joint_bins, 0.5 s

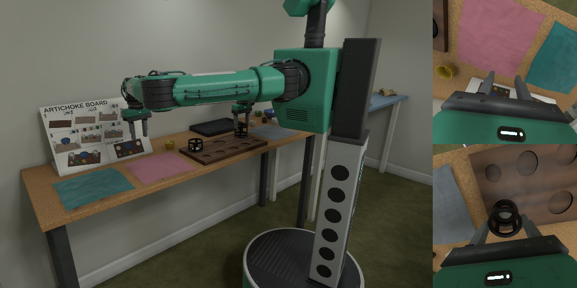R joints 79 43 -95 125 77 -85 100, 440 -147 87, -1 -1 -100, 29 96 -1, 72. L joints 88 57 -93 88 89 -85 23, 636 396 145, 0 0 -100, 15 99 0, 46. Torso joints 630. Base. Camera -270 1142 523, 53 -77 -35, -83 -56 -1

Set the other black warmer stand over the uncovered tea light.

122 127 125 126 121 131 128 152 128 128 128 128 128 128 128 106 128 128 128 128
